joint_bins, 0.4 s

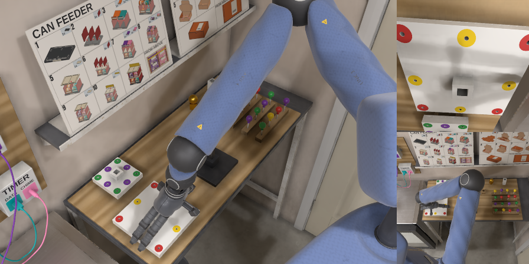R joints 122 -8 -115 122 -51 -3 96, 517 236 69, 23 13 -96, -51 86 0, 152, tips 0 -119 156, 15 118 160, -15 118 160. Torso joints 679. Base. Camera -127 400 1091, 65 -27 -71, -38 -93 1

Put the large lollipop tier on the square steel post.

122 126 124 126 129 122 127 255 128 132 131 128 124 131 128 124 131 128 128 128 128
